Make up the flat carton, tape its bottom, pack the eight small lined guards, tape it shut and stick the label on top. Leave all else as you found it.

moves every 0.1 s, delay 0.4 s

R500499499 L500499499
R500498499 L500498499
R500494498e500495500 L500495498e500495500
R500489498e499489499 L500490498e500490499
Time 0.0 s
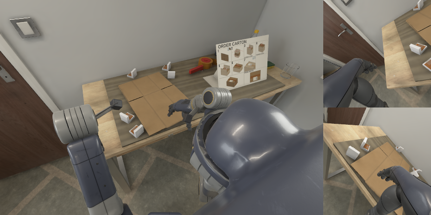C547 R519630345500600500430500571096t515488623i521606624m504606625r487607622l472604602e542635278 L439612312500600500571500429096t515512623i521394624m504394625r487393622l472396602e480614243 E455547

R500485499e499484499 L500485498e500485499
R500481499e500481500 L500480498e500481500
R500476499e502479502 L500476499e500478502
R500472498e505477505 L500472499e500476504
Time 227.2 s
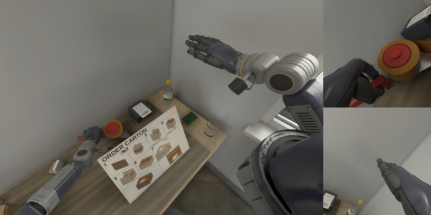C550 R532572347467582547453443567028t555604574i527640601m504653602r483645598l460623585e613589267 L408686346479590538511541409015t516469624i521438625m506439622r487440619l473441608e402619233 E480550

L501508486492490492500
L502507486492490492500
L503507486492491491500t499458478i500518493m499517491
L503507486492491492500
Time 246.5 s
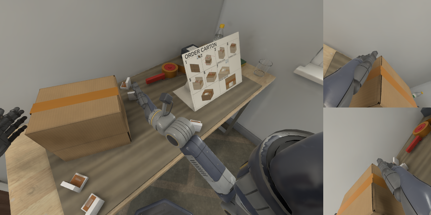C550 R464596331401507509510516598028t555604574i526641601m504653602r483645598l460623585e561633258 L394596309576507565565484426028t556396575i526359600m504347602r482356598l460377585e392595181 E480550

Re523482530
Ri500499500e521480531
Ri500503496e519478531
Re517475531
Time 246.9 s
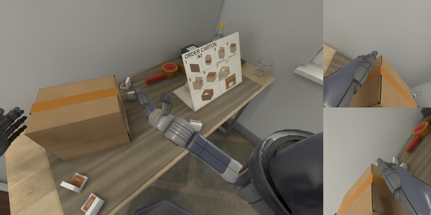C550 R464596331401507509510516598028t555604574i527641601m504653602r483645598l460623585e572629270 L394595309576507565565484426028t556396575i526359600m504347602r482356598l460377585e392594181 E480550

Re515473531
Re512473529
Ri500499500
Ri500503497e502494506
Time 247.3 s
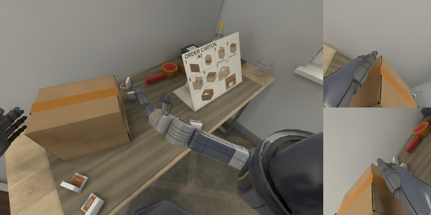C550 R464596331401507509510516598027t555604574i526640602m504653602r483645598l460623585e581620283 L394595309576507565565484426028t556396575i526359600m504347602r482356598l460377585e392594181 E480550

hold
hold
Ri500500499
Ri500500499 Le502506502
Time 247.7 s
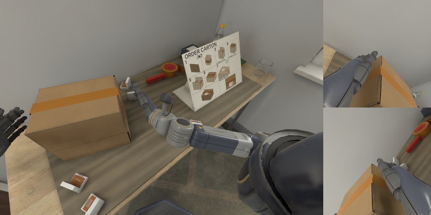C550 R464596331401507509510516598027t555604574i526639602m504653602r483645598l460623585e586610294 L394595309576507565565484426028t556396575i526359600m504347602r482356598l460377585e392594180 E480550

Ri500500499 Le509518505
Ri501503496 Le514526508
Le516528510
Le518529513
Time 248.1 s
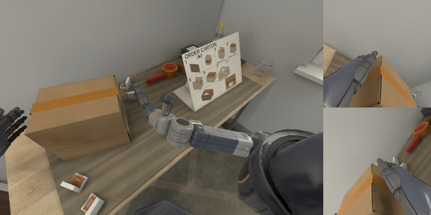C550 R464596331401507509510516598028t555604574i526641600m504653602r483645598l460623585e586610295 L394595309576507565565484426028t556396575i526359600m504347602r482356598l460377585e392594181 E480550

Le519530516
Ri500503496 Le520529518
Le520527521
Le520525523
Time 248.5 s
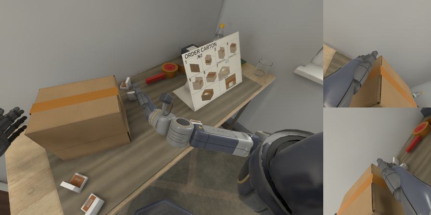C550 R464596331401507509510516598028t555604574i527640601m504653602r483645598l460623585e586610295 L394595309576507565565484426028t556396575i526359600m504347602r482356598l460377585e398604183 E480550

Le520523524
R500500499 L502500500e520521525
R490512496e486520486 L512511503e533524528
R477526492e469541467 L525526507e550527530
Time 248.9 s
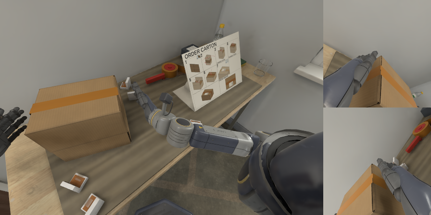C550 R464596331401507509510516598028t555604574i526640601m504653602r483645598l460623585e586610295 L394595309576507565565484426028t556396575i526359600m504347602r482356598l460377585e407617191 E480550

R474523490e467537470 L528522508e547520526
R479509491e475519487 L523509506e531511518
R483501493e480510498 L518501504e519505510
R484500494e482507500 L517500504
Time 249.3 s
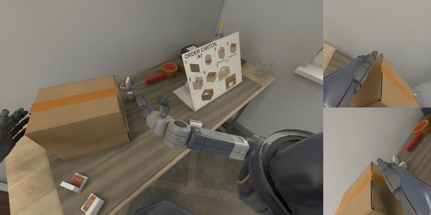C550 R462598331401507509510516598028t555604574i526641601m504653602r483645598l460623585e583613292 L396597309576507565565484426028t556396575i526359600m504347602r482356598l460377585e418627202 E480550

R488500495e486505500 L514499504i501498497
R492499495i500497503e491503502 L512499503m500501502
R494492497496498500500i500499500e492496515 L509492503496502498500i501501500m500501502
R494482500491498498500t499500500i500496503 L507482505491503497500i501504503m500501502r501502502
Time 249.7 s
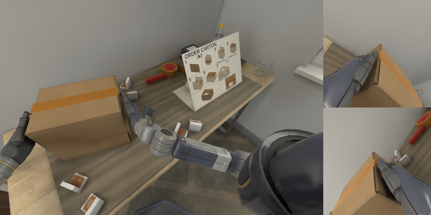C550 R451604327401507509510516598028t555604574i526642599m504653602r483645598l460623585e571624285 L407604313575507565566484426029t556396575i526358599m504347601r482356598l460377585e434633210 E480550

R494475502487497497500i500499500m500498503 L506475507488504496500i501501501m500503503
R493473502485496496500t499500500i500496503 L505472508486504494500i501504503m500503504r501502503
R493475502484496496500t500500501i501499500m501497504r500498502 L505475509485504494500i501502500m500503504r501503503
R493478502484497496500t501500501i501496503e483469541 L505479510484503494500i501504503m500504505
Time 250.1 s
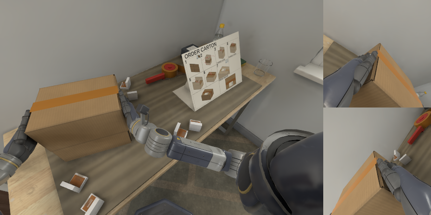C550 R449602328401509511513520597031t555604574i526644596m504655600r482646596l460623585e566625286 L408602314574509567567480429031t555396575i526355595m504345599r482354596l460377585e435634211 E480550

R493483503484497496500i501498499e484469535 L505484510484503493500i501503501r500504504
R493487504484496496500t502500500i501496502r500497503 L505487511484504493500t500500499i501502500m500505505
R493490505483496496500t502499500i501499498 L505489511485504493500i501503502m500505505
R493491506483497496500t499500500i501502496 L505492511485503493500i501502502m500505506e469466521
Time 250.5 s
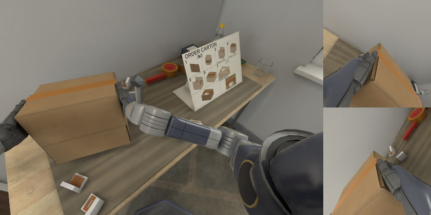C550 R449593331402517509515538591030t554604574i526644596m504655600r482646596l460623585e560616303 L408593317575517564565463434032t555396575i526355595m504344599r482353596l460377585e410625209 E480550

R493494506483497497500t496501501i501500500 L505494511484503493500t499500501i500502503l500501501
R493496506484497497500i500501499 L505496511484503493500t500500501m500506507
R493498507484497497500t499500501i499501501 L505498512485503493500i500503504r501504505l500501502
R493501507483498497500t501499501i499500501m501495505r500496505l500499502e490486508 L505501512485502493500m500507508r501504506
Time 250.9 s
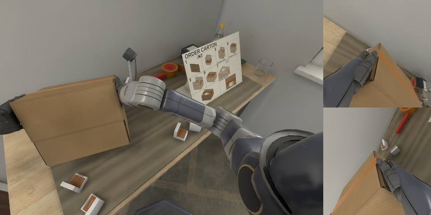C550 R447588335404527503519560578031t557604574i527644593m505655600r483646595l460623584e553605315 L406588321577527558561440448031t555396574i527356593m504345599r482353595l460377584e391611216 E480550

R493504507483498497500t502499501i499499503m500495506e491488507 L505504512485502492500t500500501i500503504m500507508r501505506
R493507507483498497500t502499501i500497504m500494507 L505507513485503492500i500503505m500508509l500503503e492475523
R493509507483498498500t502499501i500497504m500493508r499494507l500497504 L504509513485503492500t501501501r501504504l500504504e494476523
R492511507483498498500t503498501i500498503l500496504 L504511513485502492500t499500500m500508509r501505506l500503503
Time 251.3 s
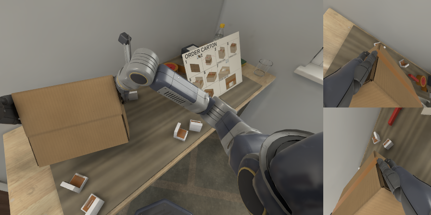C550 R446588338406534496524573564031t554605574i528646592m504656599r482647595l460624584e548598320 L405587325579534551556426462031t555396574i527356594m504345599r482354595l460377584e382597225 E480550

R492513507483498498500i500498503l500496504 L505513513485501492500t500500499i500504505r501505506l500500499
R492515508483499498500t502499500m500493508l500497503 L505515513485501492500t499500500m500508508r501506506
R492517508483500499500t500499500m500493508r500495506l500500499e489494502 L505517513485501491500
R492519507483500499500m500493507r500495506l500500499e489494502 L506520513485501491500i500504505r500505505l500501501
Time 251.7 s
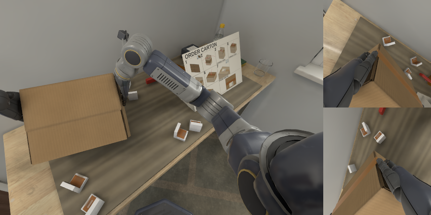C550 R444592343409540486531586541031t556604574i527645595m504655600r482646596l460623585e544593323 L403592330582540541549414484031t556396575i527356596m504345601r482354596l460378586e378587234 E480550

R492525507483500499500e486497500 L506525512485500491500m500508509r500505506l500499500
R492530507483500499500t499501500r500496504l500499501 L505530512485500491500
R497526506486500500500i500498502m501492508 L501526509489500492500t499499500m500509509
R504517505490500502500 L496517504493500494500t501500500i499504505m499508508
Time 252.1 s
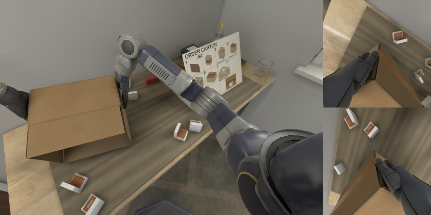C550 R443601348413543476539590519031t557603574i527645596m504654601r482646597l460622585e539590324 L402600334585542531542410507030t555396575i527356596m505346601r483355597l460378585e379581245 E480550

R511507505495501502500i500497503r500495506l500501500 L490508498497500495500i499504504m499508508r500504504l500500499
R517502505m501493507r500496504 L486502494i499502501r500504504
R514500504i500500499m500495504r500501499 L488499495i500498498m500504503r500498498l500501500
R507499502i500502498m499504496r500504496 Li500496496m500495495r500496495
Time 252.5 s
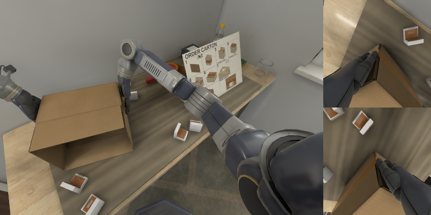C551 R443613351416541466544590500030t556604574i527644596m504653602r482645598l460622586e534589323 L400613337588541522536410526028t555396575i527358598m505348603r483356599l460377585e384578256 E480550

R503499500500500501500m499506494r500504495l500500499 Li500497497m500492492r500496495l500500501
Li500497497
R501499499m500504497l500500499 Li500498498r500499499
Li500498497
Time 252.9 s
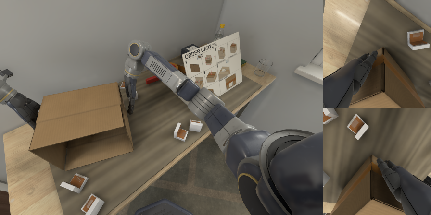C550 R447614353415539466543590497024t556604574i527642598m505645610r482641602l460623585e537591323 L395614336590539521532409527024t556396575i526359600m504355610r483360603l460377585e385577259 E480550

Rm500501499l500500501 Li500500499
R500499499m500501499 L500498499l500500499
Li500499498
Rm500500499
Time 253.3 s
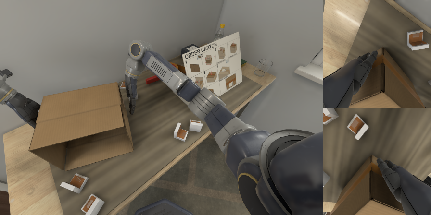C551 R448614354414539466542591497030t556604574i527644596m504653602r482644597l460623584e537591323 L395614336590538522532409527030t556396575i527355596m504347602r483356598l460377585e385577259 E480550

Rm500501499l500500499
Rm500499500 Li501498497
R504499499501500500500l500500499 L500500498501500501500l500500501
R509499499504500501500 L495499495504500502500
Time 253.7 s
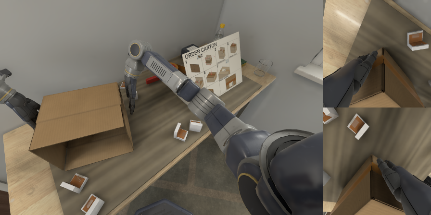C551 R447614353414539466542591497030t556604574i527644596m504655601r482645597l460623585e537591323 L394613337590538522532409527029t556396575i526358599m504347602r483355598l460377585e385577259 E480550

R512499497508500503500 L493499491508500503500
R509498493513500505500 L498498489513500504500e488514470
R506498490516500505500 L502497488516500505500l500500499e489518464
R505497488517500505500 L504497488517500505500e493521465
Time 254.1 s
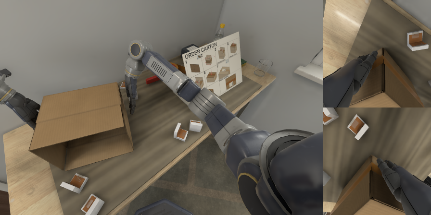C551 R448614354414539466542591498029t556604574i527644597m504653602r482645597l460623585e537591323 L394614336590539522533409526028t556396575i527359600m504347602r483355598l460377585e385577259 E480550

R505497489517500506500e520515490 L504497489517500505500l500500499e497522467
R505498490517500506500l500500501 L503498489517500505500e500522468
R505499490517500505500 L503498489517500505500
R505499489517500505500 L504499489517500506500
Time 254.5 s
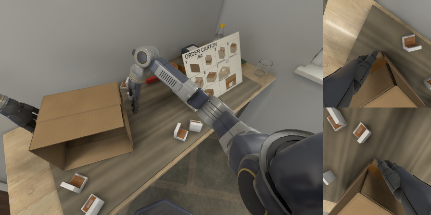C550 R451613351412539474536592517029t556604574i527644597m504653602r482645597l460623585e545598320 L393613332587539530539408507028t556396575i527359600m504347602r483355598l460377585e380583246 E480550

R504500489517500506500 L504499489517500506500
R504500490517500506500 L504500490517500505500
R504501490517500506500 L504501490517500505500
R504502490517500505500e513518477 L504502490517500505500
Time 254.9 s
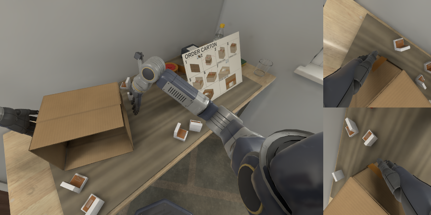C550 R453612347409538484529587541029t556604574i527644597m504653602r482645597l460623585e554604315 L394612328584537540546413484028t556396575i527359600m504347602r483355598l460377585e380593231 E480550

R505503490516500505500e512518475 L504503490517500505500
R504503490516500506500e510521470 L504503490517500505500e525525479
R504505490517500506500e507522465 L504504490517500505500e528525481
R504505490517500505500 L504505490517500505500e532525484
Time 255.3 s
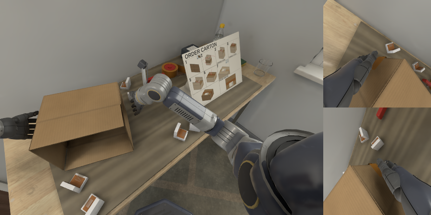C550 R454613344406532494522575562029t556604574i527644597m504653602r482645597l460623586e559613306 L395613325581533549554424462028t556396575i527359600m504347602r483355598l460377585e386604220 E480550

R504506490517500505500 L504506490517500505500
R503507490517500506500 L504506490517500506500
R503507490517500506500e499517449 L504506491517500506500
R503506491517500506500e502510457 L504506491517500505500
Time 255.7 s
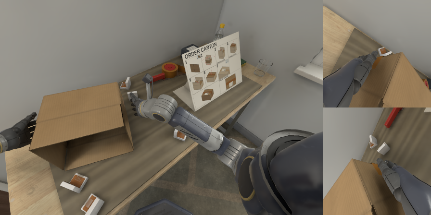C550 R456614340403525501516558580029t556604574i527644597m504653602r482645597l460623586e564622293 L396614321578525557559441444028t556396575i527359600m504347602r483355598l460377585e397616210 E480550

R503506492517501506500e507504468 L504507491517500505500
R504506492517501506500 L504507491517500506500
R503506491514499505500 L504505493514500505500
L503503496507500502500
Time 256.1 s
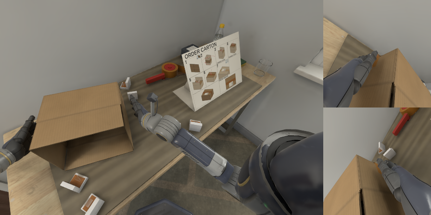C550 R457617336401516506512537592029t556604574i527644597m504653602r482645597l460623586e564631272 L397616317577516562563463432028t556396575i527359600m504347602r483355598l460377585e414626206 E480550

hold
R500500498500500500500
hold
L501499499
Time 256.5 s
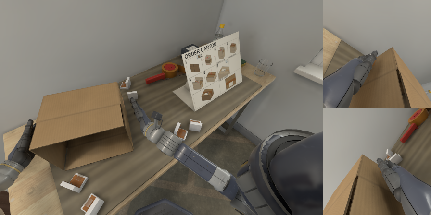C550 R457619333401507509510516598029t556604574i527644597m504653602r482645597l460623586e568631261 L398619314575507565565484426028t556396575i527359600m504347602r483355598l460377585e430632208 E480550

Re502499504
Re507497510
Re510495516
Re511493518
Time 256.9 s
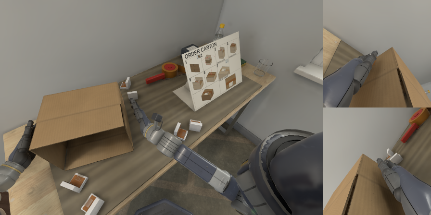C550 R457619333401507509510516598029t556604574i527644597m504653602r482645597l460623586e568631260 L398619314576507565565484426028t556396575i527359600m504347602r483355598l460377585e431633208 E480550

Re511492520
Re511491521
R499500498e509492521 L503499500
R492499494e499497514 L513499501e516504509
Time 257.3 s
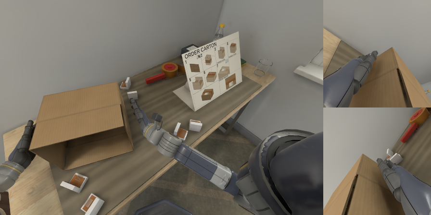C550 R457619333401507509510516598029t556604574i527644597m504653602r482645597l460623586e571630264 L398619314576507565565483426028t556396575i527359600m504347602r483355598l460377585e431633208 E480550

R485499489500501500500e488504503 L522499502501501501500e527506514
R483500490 L523499503
R485500493 L518499503500500500500
R487500495 L513500503i500499498
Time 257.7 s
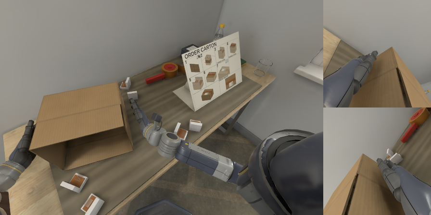C550 R457619333401507509510516598029t556604574i527644597m504653602r482645597l460623586e575626273 L399619314576507565565483426028t556396575i527359600m504347602r483355598l460377585e431633208 E480550

R490498496i500499501m500499502r500499502 L511499503499501500500i500499498
R493494496497498500500m500499502r500499502 L509494503497502499500i500500499m500501501
R495488497493498499500i500497503 L508488503494503497500i499503503
R496479498489498498500i500497504m500497504r500497503l500499500 L507479503489503496500t499500500i500501500m501503503
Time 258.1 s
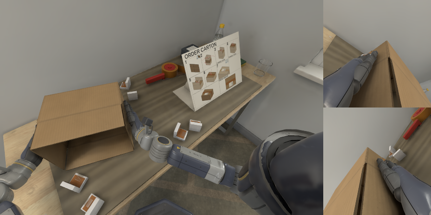C550 R450619330401507510511516598030t556604574i527644596m504654600r482645597l460623586e569629273 L407619316576507565565484426029t556396575i527358599m504347602r483355598l460377585e442635213 E480550

R495474498486497496500i500497504m500496505 L506474504486503495500i500504503m501503504l500500501
R494476498484496496500t501499501i500497504r501497504 L506477505485503494500i500501500r500502503
R493481499484496496500 L505482506484504494500i500504503m501503504e441481496
R493485500484497496500t501499501m501497504l500501500 L506485506484504494500i501502499m501504505r500503504l499500500e443477501
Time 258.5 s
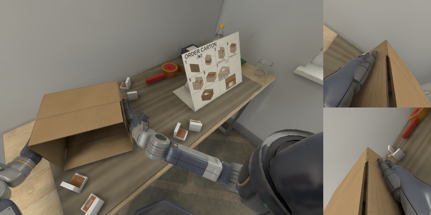C550 R449616331401510512514523596031t555604574i527645595m504656599r482647595l460624584e566629275 L408616317574510566566477429031t556396574i526355596m504345600r482354596l460377585e441635213 E480550

R493486500484497496500r500496504 L506487507485503494500t501500500i501503502r500502502l500501500e449476507
R494488501484496496500m500495505l500499502 L506489507485503494500i501501499l500499499
R494490502484496497500r500496505l500499501e490477530 L505490508485503493500t499500500i501501498m501505506l500501500
R493491502484497497500r500496505e490478525 L505491508485503493500t500500501i500501499m501506506r500504505l500501501
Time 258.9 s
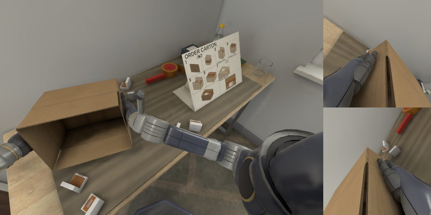C550 R448609332402518509516541590031t555604574i527645595m504655600r482647596l460623584e563623293 L407608318575518563564459436031t555396574i526355596m504345600r482354596l460377585e420629210 E480550

R494493502483497497500e488480521 L505493508484503493500i500501501m501506507r500505506l500501501
R494495503483497497500i500497504m500495506r500497503e489482517 L505496508484503493500i500501502m502507507
R493497503484497497500l500499501e489485514 L505498509485503493500i500501503m502507508
R493499504484497498500i500495504m500494506r500496505e490486512 L505499509485503493500l500501501
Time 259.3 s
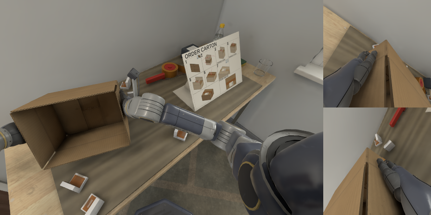C550 R447604334404528503520562576031t555604575i527645596m504655600r482646596l460624584e558613307 L406603321577528557560438450031t555396574i527356593m504344599r482353595l460376584e400619214 E480550

R493501504483497498500i500493506m500494507r500495506e489489510 L506501509485502492500i499501503m501507508r500505505l500501501
R494502504483497498500i500495504l501499501e488490508 L506502510485502492500m501508509r500505506e486476523
R493503503483497498500i500495505m500494507r500494505 L505504510485502492500t501501501i499502503r500506506l500501501e489476523
R492505504483498498500t501500500i500497503l501499501 L505506510485502492500m501509509r500506507l500501502e494480525
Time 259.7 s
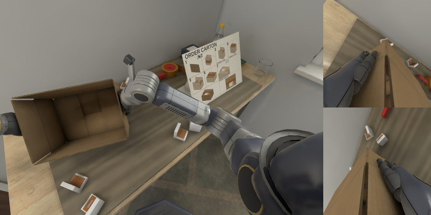C550 R446603337407535495526577559031t555604575i527645596m504655600r482646596l460624584e553605315 L405603324580535549555423467031t555396574i527355594m504345599r482354596l460377584e388607222 E480550

R492507504483498499500r500495505l500499501 L505508510485502492500i499502503m501509509r500506507
R493509504483498499500m500493507r500494506 L506509510485501492500i499502504m501509509r500506507
R493511504483499499500t501500500i500498503l500499502 L506511510485501491500r500506506l501503503
R492514505483499499500 L506515510486501491500i499503504m501509510l501504504
